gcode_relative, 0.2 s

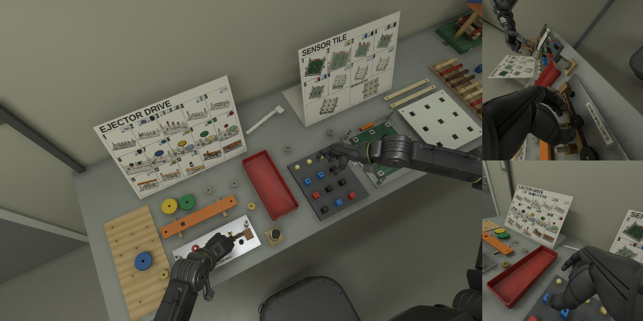R 537 -139 162, -10 49 -86, 98 20 0, 31, tips 13 10 105, 12 70 105, 5 37 62, -8 34 55, -18 33 50. L 464 247 53, 23 5 -97, -20 98 0, 30, tips 13 -18 104, 20 -62 105, 5 -60 105, -9 -34 55, -18 -33 49. Base. Camera 343 233 940, 37 -17 -91, -42 -91 0

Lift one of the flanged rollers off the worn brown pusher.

T1 G91 G1 X0.0 Y0.0 Z0.0 A0.0 B0.0 C0.0 S31.9
T2 G91 G1 X-0.4 Y-0.2 Z-4.2 A0.0 B0.0 C0.0 S33.5
T2 M100 (thumb) 0.0 2.6 0.5
T2 M100 (middle) 0.0 -2.4 0.3
T2 M100 (ring) 0.0 0.0 1.1
